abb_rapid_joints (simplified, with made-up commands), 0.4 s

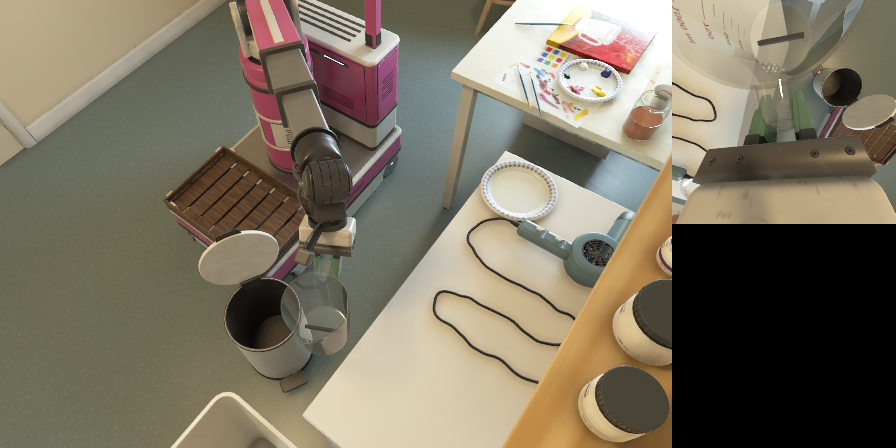R joints -53 104 158 143 -10 -81 24, 497 694 960, 38 21 -90, 48 -88 0, 22. Camera 775 1019 1792, -37 -38 -85, -62 78 -8
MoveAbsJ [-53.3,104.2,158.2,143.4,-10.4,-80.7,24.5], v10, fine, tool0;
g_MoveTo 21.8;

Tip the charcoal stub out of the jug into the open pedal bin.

MoveAbsJ [-46.6,102.5,125.3,110.9,-2.2,-79.6,5.8], v400, fine, tool0;
g_MoveTo 0.0;
